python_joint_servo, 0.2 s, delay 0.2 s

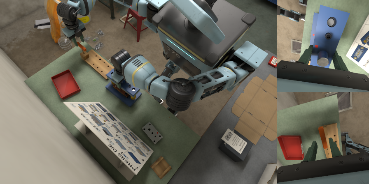R joints 109 83 -78 102 -89 97 -74, 426 -507 166, -1 0 -100, -100 -6 1, 35. L joints 125 -11 -102 82 -78 78 7, 404 -143 122, 0 0 -100, 99 12 0, 56. Torso joints 425. Base. Camera 690 226 938, -34 -29 -89, -72 70 4
right.servo_j([1.907, 1.449, -1.358, 1.789, -1.558, 1.697, -1.292])
right.gripper.move(0.035)
left.servo_j([2.177, -0.192, -1.775, 1.424, -1.360, 1.362, 0.121])
left.gripper.move(0.056)
torso.move(0.425)
base.move(0.000, 0.000, 0.000)

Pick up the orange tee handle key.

right.servo_j([1.905, 1.452, -1.359, 1.794, -1.558, 1.695, -1.290])
left.servo_j([2.194, -0.187, -1.756, 1.427, -1.350, 1.375, 0.121])
left.gripper.move(0.046)
